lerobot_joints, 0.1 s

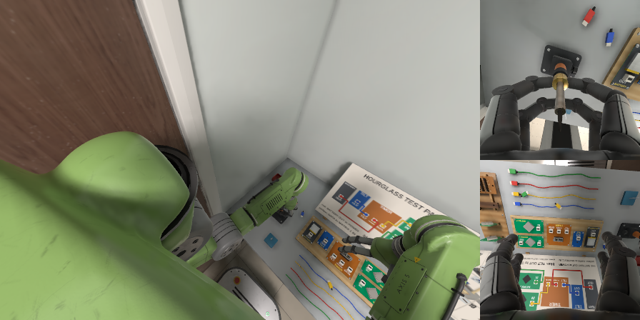R joints -1 -41 96 63 109 160 21, 417 -190 234, 0 0 -100, 0 100 0, 126, tips 18 -74 147, 18 74 147, -18 74 147, -18 -74 147. L joints -12 -25 72 50 139 119 -108, 457 121 83, 0 1 -100, 18 -98 -1, 13, tips 18 14 130, 18 -15 130, -18 -5 130, -18 5 130. Torso joints 801. Base. Camera 90 50 831, 48 43 -77, 66 -75 0
{"right_j1.pos": -1.4, "right_j2.pos": -41.2, "right_j3.pos": 95.5, "right_j4.pos": 62.7, "right_j5.pos": 109.3, "right_j6.pos": 160.1, "right_j7.pos": 20.7, "right_grip.pos": 100, "right_thumb_x.pos": 18.4, "right_thumb_y.pos": -73.9, "right_thumb_z.pos": 146.7, "right_index_x.pos": 18.4, "right_index_y.pos": 73.7, "right_index_z.pos": 146.7, "right_middle_x.pos": -18.4, "right_middle_y.pos": 73.7, "right_middle_z.pos": 146.7, "right_ring_x.pos": -18.4, "right_ring_y.pos": -73.7, "right_ring_z.pos": 146.7, "left_j1.pos": -11.8, "left_j2.pos": -25.3, "left_j3.pos": 72.4, "left_j4.pos": 49.6, "left_j5.pos": 139.1, "left_j6.pos": 119.2, "left_j7.pos": -108.3, "left_grip.pos": 11, "left_thumb_x.pos": 18.0, "left_thumb_y.pos": 14.3, "left_thumb_z.pos": 130.3, "left_index_x.pos": 18.4, "left_index_y.pos": -15.0, "left_index_z.pos": 130.2, "left_middle_x.pos": -18.4, "left_middle_y.pos": -4.9, "left_middle_z.pos": 129.8, "left_ring_x.pos": -18.4, "left_ring_y.pos": 4.8, "left_ring_z.pos": 130.0, "t1.pos": 801.2, "forward.pos": 0.0, "left.pos": 0.0, "turn_left.pos": 0.0}

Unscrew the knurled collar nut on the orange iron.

{"right_j1.pos": -1.4, "right_j2.pos": -41.2, "right_j3.pos": 95.5, "right_j4.pos": 62.7, "right_j5.pos": 109.3, "right_j6.pos": 160.1, "right_j7.pos": 20.8, "right_grip.pos": 100, "right_thumb_x.pos": 18.4, "right_thumb_y.pos": -73.8, "right_thumb_z.pos": 146.7, "right_index_x.pos": 18.4, "right_index_y.pos": 73.6, "right_index_z.pos": 146.7, "right_middle_x.pos": -18.4, "right_middle_y.pos": 73.6, "right_middle_z.pos": 146.7, "right_ring_x.pos": -18.4, "right_ring_y.pos": -73.6, "right_ring_z.pos": 146.7, "left_j1.pos": -12.6, "left_j2.pos": -22.7, "left_j3.pos": 67.8, "left_j4.pos": 53.0, "left_j5.pos": 138.3, "left_j6.pos": 121.2, "left_j7.pos": -80.7, "left_grip.pos": 0, "left_thumb_x.pos": 18.3, "left_thumb_y.pos": -1.6, "left_thumb_z.pos": 119.4, "left_index_x.pos": 18.4, "left_index_y.pos": 8.6, "left_index_z.pos": 114.3, "left_middle_x.pos": -18.4, "left_middle_y.pos": 18.2, "left_middle_z.pos": 111.7, "left_ring_x.pos": -18.4, "left_ring_y.pos": -19.0, "left_ring_z.pos": 111.9, "t1.pos": 801.2, "forward.pos": -0.1, "left.pos": 0.0, "turn_left.pos": 0.0}
